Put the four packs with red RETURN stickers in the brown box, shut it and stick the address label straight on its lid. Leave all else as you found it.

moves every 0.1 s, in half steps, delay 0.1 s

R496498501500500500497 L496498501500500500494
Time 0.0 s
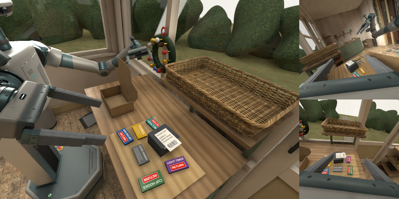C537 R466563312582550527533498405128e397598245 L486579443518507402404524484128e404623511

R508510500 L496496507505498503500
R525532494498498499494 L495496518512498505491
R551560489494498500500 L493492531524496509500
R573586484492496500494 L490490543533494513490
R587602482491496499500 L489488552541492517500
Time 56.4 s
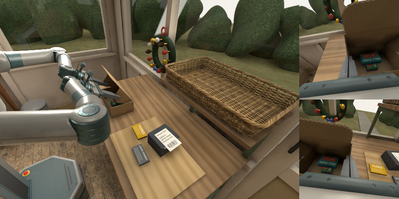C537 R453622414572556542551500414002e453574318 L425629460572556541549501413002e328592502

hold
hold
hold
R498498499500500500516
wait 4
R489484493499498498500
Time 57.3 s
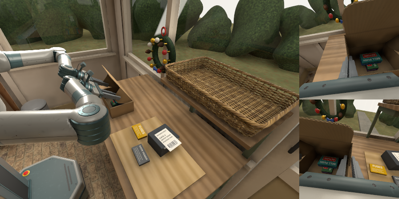C537 R453622415571556542551500414018e453574318 L425629460572556541549501413002e328592502

R476464484499498498505
R461436476498492501500
R453414470497486505509e502442466
R458404471497474509500e500428431
R470408476495464512508
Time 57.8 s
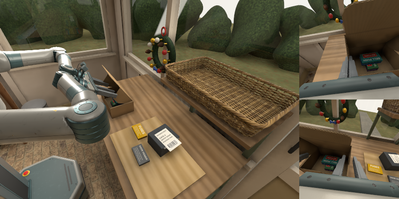C537 R448612411569557545555499416031e454570316 L425629460572556541549501413002e328592502

R481416479494456514500 L499498498502500499500
R487418483495452516507
R488420487495450518500
R487422491497448518508
R487426500497448518500e481474412
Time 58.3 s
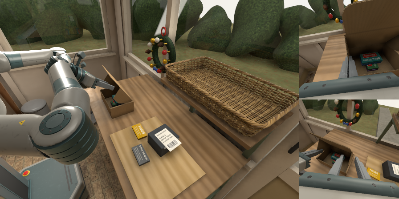C537 R444597408547565559577503436054e452558295 L425629460572556541549501413002e328592502

R488430508497450518508e485476436
R489436520497450518500
R491442532495450518508
R493448544496450516500
R494454554496448516507
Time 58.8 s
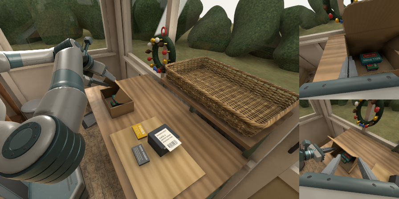C537 R443584411514572568594513467070e449553284 L425629460572556541549501413002e328592502

R493460565496448516500
R493466573495448516508
R494472583495450516500
R496480589495450516508
R499488592496450516500
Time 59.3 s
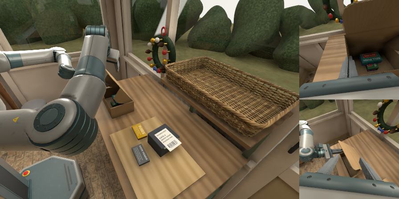C537 R443578424485574565598522497093e452554297 L425629460572556541549501413002e328592502

R499496594496450516508
R502510596496450516500 L498498501
R504528597495450516506
R509554591496454516500
R513584584496456516500
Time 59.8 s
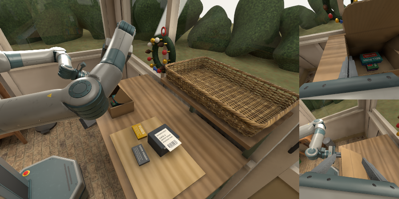C537 R444579443456573552590533528107e451558326 L425629460572556541549501413002e328592502

R504598561497466511500
R487596533499474509500
R466582504
R452570481
R452566473500498500500
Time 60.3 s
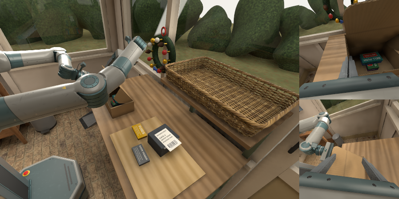C537 R442596452441570541579541545107e445567350 L425629460572556541549501413002e328591502

R456572472
R471580482
R489584491
R505584503
R520578511
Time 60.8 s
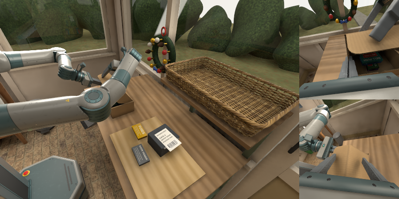C537 R436611449440569540579541546107e448578342 L425629460572556541549501413002e328592502

R522560512
R517538507
hold
hold
hold
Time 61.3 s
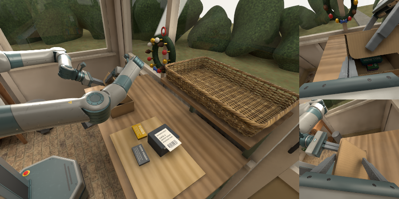C537 R439619450440569540578542546107e447582345 L425629460572556541549501413002e328592502

R502502499499500496479 L498498499502500499516
hold
hold
hold
L493498496
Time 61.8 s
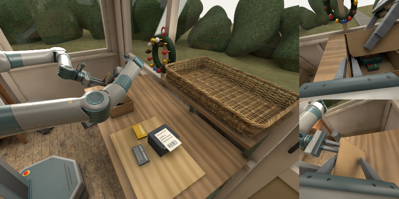C537 R440619450441570540579541546087e447581345 L425629460572556541549502413018e328592502

L473498485
L449496478
L432494481
R497502497503502495500 L426492497
R492510494510502484500e511500467 L427484535e429484534
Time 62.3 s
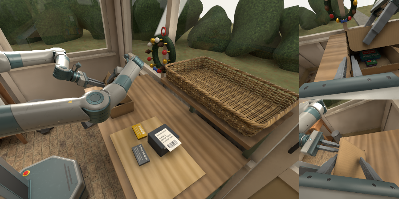C537 R440619450441570540579540546087e447581345 L416628458572556541549502413018e325593503

R484520490518502469500 L438480563498500501497e403472544
R479528486523500459500 L464476565499506504500
R476534484526500454500 L492478549496514507495
R478538484526500454500 L519476534496524514500
R480540483526500454500 L534474529495530516500
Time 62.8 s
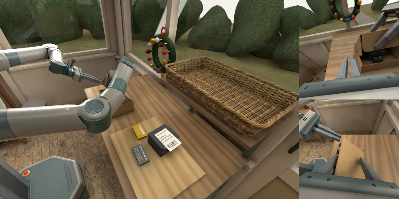C537 R437623449457575550586516549087e450582334 L410625467573558538545502411011e312588509

R481544485526500454500 L540472530493534519500
R483542486523498458503 L543468531491536519489
R483534486512498478500 L543466531491538519500e470438511
R484524488499498498503e500510492 L543466531491538519500
R486518490491500513500 L537470526493532517500
